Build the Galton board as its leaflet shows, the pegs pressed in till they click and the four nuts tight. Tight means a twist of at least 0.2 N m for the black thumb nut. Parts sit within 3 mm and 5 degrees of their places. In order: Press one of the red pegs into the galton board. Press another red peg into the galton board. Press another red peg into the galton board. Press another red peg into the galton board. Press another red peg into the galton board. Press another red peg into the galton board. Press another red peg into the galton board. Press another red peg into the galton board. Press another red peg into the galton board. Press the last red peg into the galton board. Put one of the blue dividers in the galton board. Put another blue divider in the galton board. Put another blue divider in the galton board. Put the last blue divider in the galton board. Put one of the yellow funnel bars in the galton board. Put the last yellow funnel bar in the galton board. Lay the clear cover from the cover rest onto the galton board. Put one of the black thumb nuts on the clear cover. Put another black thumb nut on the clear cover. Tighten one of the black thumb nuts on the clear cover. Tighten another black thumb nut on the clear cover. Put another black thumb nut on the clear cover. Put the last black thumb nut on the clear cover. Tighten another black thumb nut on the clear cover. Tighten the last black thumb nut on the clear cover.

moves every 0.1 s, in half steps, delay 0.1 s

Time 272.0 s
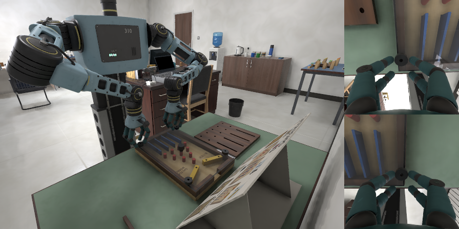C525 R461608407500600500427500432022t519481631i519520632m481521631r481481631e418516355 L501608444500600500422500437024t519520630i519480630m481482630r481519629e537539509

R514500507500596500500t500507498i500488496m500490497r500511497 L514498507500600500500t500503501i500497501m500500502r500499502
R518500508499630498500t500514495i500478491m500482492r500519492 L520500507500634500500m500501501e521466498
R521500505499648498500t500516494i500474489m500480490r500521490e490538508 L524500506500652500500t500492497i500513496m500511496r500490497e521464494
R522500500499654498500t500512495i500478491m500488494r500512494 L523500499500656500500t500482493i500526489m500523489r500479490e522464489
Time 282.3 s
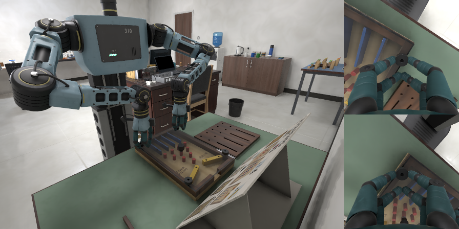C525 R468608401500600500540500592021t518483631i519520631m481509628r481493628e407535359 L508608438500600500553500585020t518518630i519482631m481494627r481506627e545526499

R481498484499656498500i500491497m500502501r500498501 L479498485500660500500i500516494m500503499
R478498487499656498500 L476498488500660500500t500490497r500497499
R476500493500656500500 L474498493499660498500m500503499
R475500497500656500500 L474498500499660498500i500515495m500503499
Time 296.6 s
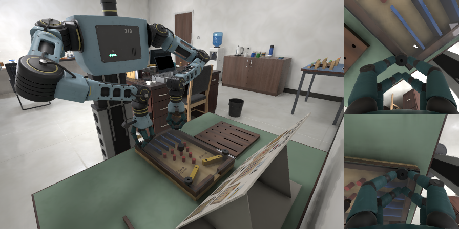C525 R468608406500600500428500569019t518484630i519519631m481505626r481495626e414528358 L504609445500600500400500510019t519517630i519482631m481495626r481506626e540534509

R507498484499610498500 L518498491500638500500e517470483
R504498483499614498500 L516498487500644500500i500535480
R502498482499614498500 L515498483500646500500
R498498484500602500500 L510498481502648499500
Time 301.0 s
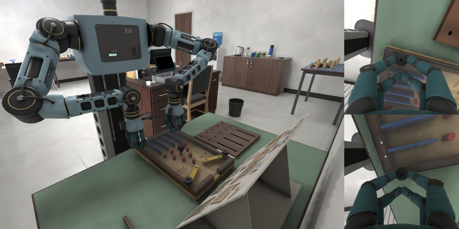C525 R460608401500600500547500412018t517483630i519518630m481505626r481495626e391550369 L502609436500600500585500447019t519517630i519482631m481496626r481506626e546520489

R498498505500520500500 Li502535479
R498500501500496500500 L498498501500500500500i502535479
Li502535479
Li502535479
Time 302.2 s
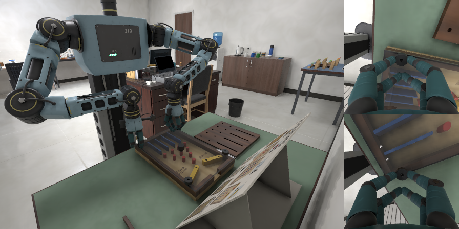C525 R460608402500600500535500406018t517483630i519518631m481505626r481495626e391551370 L501609436500600500579500439019t520517630i519482631m481496626r481506626e546520488

Ri498465479 Li503535479
Ri498465479 Li503535479
Ri498465479 Li503535479
Ri498465479 Li503535479
Ri498465479 Li503535479
Ri498465479 Li503535479
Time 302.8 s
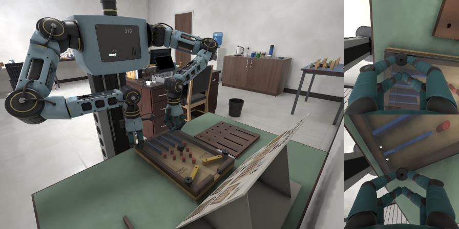C525 R460608402500600500534500406019t517483630i519518631m481505626r481495626e391551370 L501609436500600500577500436019t519517631i519482631m481496626r481506627e546520488

Ri498465479 Lt498478490i503535479
R496498501t501516494i498474487m500486492r500514492 Lt499484494i502526487m500514492r500486492
Rt500505498i499492497m500496498r500504498 Lt500495498i501508497m500504498r500496498
R496496501t500499500i500501500m500501500r500499500 L498496501t500501500i500499500m500499500r500501500
Rt500497500i500503500m500503500r500497500 Lt500503500i500497500m500497500r500503500
R498496501t501494500i500505500m500506501r500493501 L498496501t500505500i500495500m500493501r500506501
R498496501t501483500i500515500m500520503r500480503 L498496501t499516500i500484500m500479503r500520503
Rt501486501i500515500m500522504r500479504 L498496501i500486500m500478504r500521504
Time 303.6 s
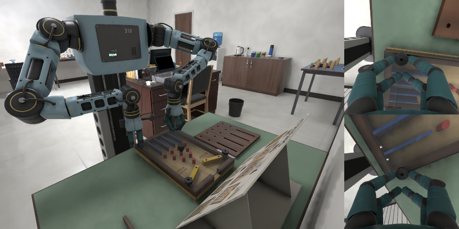C525 R460608402500600500533500406028t517478630i519523631m481510627r481490627e390551370 L501608436500600500576500435028t520522631i519478631m481491627r481511627e546520488

R500494500t501491500i500509500m500519503r500481503 L498494501t499509500i500491500m500481503r500518503
R500488500t501498500i500502500m500512502 L499488503m500488502r500511501
R498470501r500494501 L501472502
R493448494 L505454507
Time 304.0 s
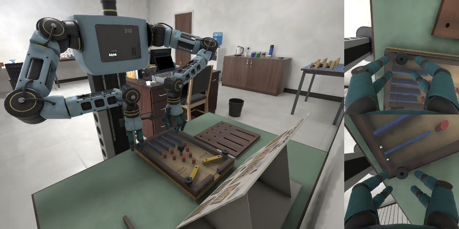C525 R460607402500600500533500406051t518467631i519534631m481530631r481470630e391550370 L501607436500600500576500435051t519534631i519467631m481470631r481530631e546519488

R480422478 L523434519m500498500
R464400458m500501500r500498500 L546418535
R450384438r500499500 L571406554
R440378429e438426453 L589398566
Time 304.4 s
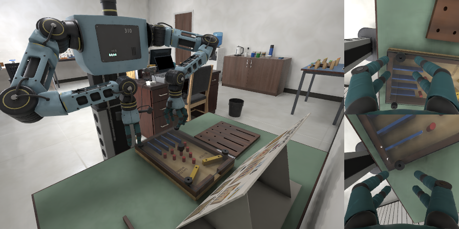C525 R457594398500600500533500406050t519467631i519533631m481532631r481468631e386545365 L506597439500600500576500435051t519533631i519467631m481467631r481532631e548512499

R442384429 L596398574
R446398435 L596402574
R459420450 L587412567
R468442463 L575426559
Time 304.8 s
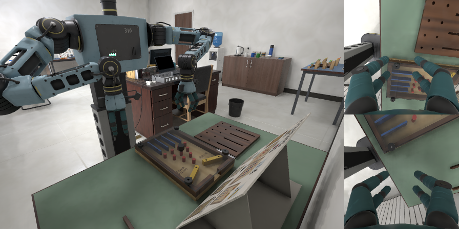C525 R448577387501600500533500406050t519467631i519533631m481533631r481467631e377534360 L521581450500600499576499435051t519533631i519467631m481467631r481532631e545504522

R480466478 L558442544
L543458532
R494494496 L525474520
hold
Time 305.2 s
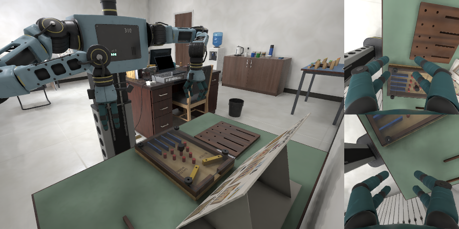C525 R445571383500600500533500406050t519467631i519533631m481533631r481467631e374531359 L530572457500600499576500435051t519533631i519467631m481467631r481532631e540502532

hold
hold
hold
hold
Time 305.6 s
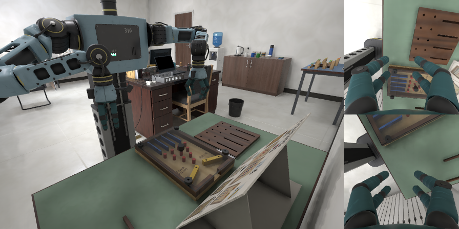C525 R445571383500600500533500406050t519467631i519533631m481533631r481467631e374531359 L531571458500600500576500435051t519533631i519467631m481467631r481532631e540502533

hold
hold
hold
hold
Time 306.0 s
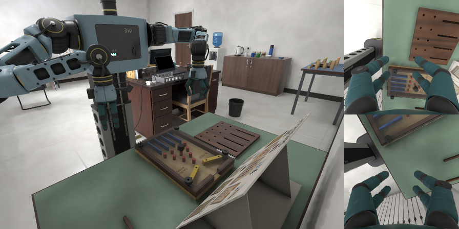C525 R445571383500600500533500406050t519467631i519533631m481533631r481467631e374531359 L531571458500600500576500435051t519533631i519467631m481467631r481532631e540502532

hold
hold
hold
hold
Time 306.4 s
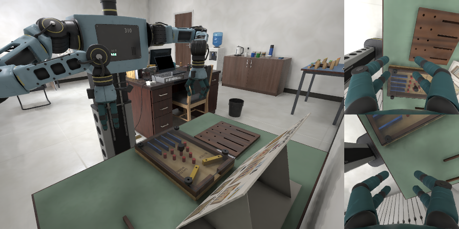C525 R445571383500600500533500406050t519467631i519533631m481533631r481467631e374531359 L531571458500600500576500435051t519533631i519467631m481467631r481532631e540502532

done
